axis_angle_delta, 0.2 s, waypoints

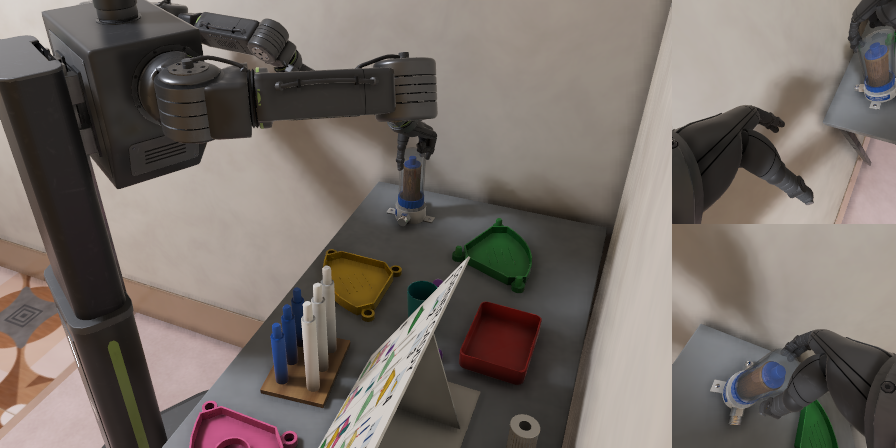R 596 -87 151, -2 0 -100, 99 14 -2, 66, tips 13 0 104, 20 79 105, 5 79 105, -8 34 55, -18 33 48. L 493 147 218, 0 0 -100, -100 -1 0, 81, tips 13 11 103, 20 -89 104, 5 -89 105, -9 -34 56, -18 -32 50. Base. Camera -228 -1019 810, 46 69 -55, 82 -57 -3

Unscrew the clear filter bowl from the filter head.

right position: 0.1 0.1 0.1; rotation: -0.01 -0.01 -1.00 58.4; gripper: 6.6; thumb: 0.0 0.0 0.0; index: 0.0 0.0 0.0; middle: 0.0 0.0 0.0; ring: 0.0 0.0 0.0; little: 0.1 -0.1 0.2
left position: 0.0 0.1 0.0; rotation: -0.30 0.47 -0.83 0.4; thumb: 0.0 0.0 0.0; ring: 0.0 0.0 0.0; little: 0.0 0.0 0.0
base: 0.0 0.0 0.0
